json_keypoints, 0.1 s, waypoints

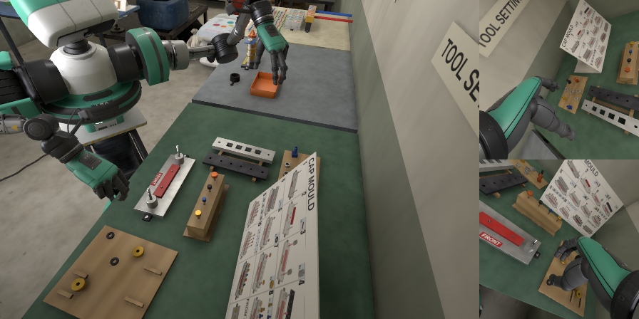R 426 -89 141, 1 -3 -100, 80 61 -1, 39, tips 15 20 124, 24 73 125, 6 73 125, -10 40 66, -22 39 60. L 403 449 326, 0 0 -100, -100 6 0, 96, tips 15 11 123, 24 -102 125, 6 -105 125, -10 -40 67, -21 -39 60. Base. Camera 968 -104 702, -56 46 -70, 60 80 4
{"right": {"points": [424.8, -84.6, 260.6, 402.8, -106.4, 141.1, 449.4, -71.0, 140.3], "thumb": [14.6, 19.9, 124.4], "index": [24.3, 73.5, 125.4], "middle": [6.0, 73.3, 125.4], "ring": [-10.0, 40.5, 66.2], "little": [-21.5, 38.9, 59.6]}, "left": {"points": [403.1, 448.6, 446.1, 345.4, 452.3, 326.0, 461.2, 445.2, 326.2], "thumb": [15.2, 11.0, 123.4], "index": [23.8, -101.7, 125.2], "middle": [5.9, -104.6, 125.3], "ring": [-9.9, -40.0, 66.8], "little": [-21.2, -39.1, 59.7]}, "base": [0.0, 0.0, 0.000]}

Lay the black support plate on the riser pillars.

{"right": {"points": [425.7, -85.4, 260.7, 403.1, -106.3, 141.1, 450.0, -70.6, 140.5], "thumb": [14.7, 19.6, 124.4], "middle": [6.0, 73.7, 125.4], "ring": [-10.1, 40.7, 64.6], "little": [-20.9, 39.0, 58.9]}, "left": {"points": [412.4, 406.3, 361.6, 370.7, 420.1, 241.6, 454.5, 392.8, 241.7], "thumb": [15.2, -5.2, 124.5], "index": [23.8, -88.6, 125.6], "middle": [5.8, -88.9, 125.3], "ring": [-10.0, -40.7, 66.1], "little": [-21.2, -39.3, 60.5]}, "base": [0.1, 0.7, -0.001]}
